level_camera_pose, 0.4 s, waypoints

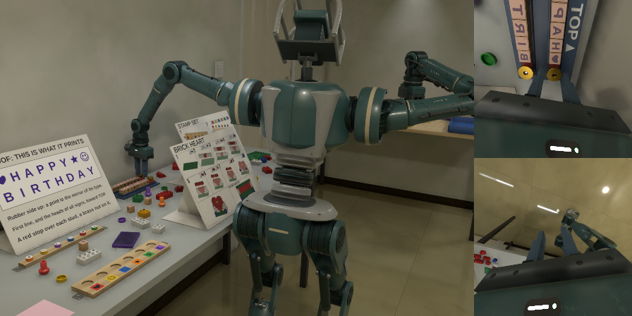R 631 288 1623, 0 100 1, 6 1 -100, 31. L -395 589 1839, -1 100 0, -79 -1 62, 32. Base. Camera 633, 1 27 96, 100 -2 0
R658572656500600501506501400031 L401647710499600500421499562032 B500500500

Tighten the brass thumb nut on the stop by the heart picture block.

L400647710499600500401499484032
